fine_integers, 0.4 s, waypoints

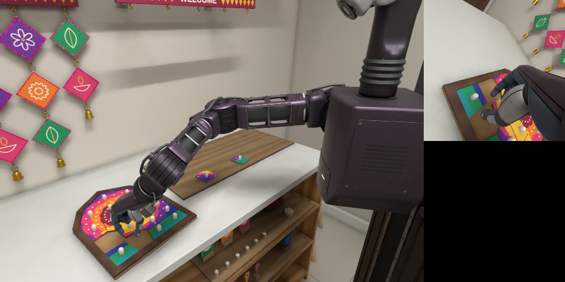R 547 144 829, 5 0 -100, 100 4 5, 15, tips 13 20 104, 13 58 106, 5 37 62, -8 34 55, -18 33 50. Base. Camera 239 533 1255, 23 -89 -40, -97 -24 -3
54690,14351,82938,21556,22392,580,1464,1265,2024,10434,1307,5823,10555,534,3671,6190,-801,3393,5549,-1767,3285,4968,0,0,0

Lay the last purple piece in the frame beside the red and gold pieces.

51120,1260,82979,20582,23353,620,1516,1278,1971,10435,1301,5837,10553,532,3668,6197,-805,3398,5489,-1793,3290,4912,-11,-11,0
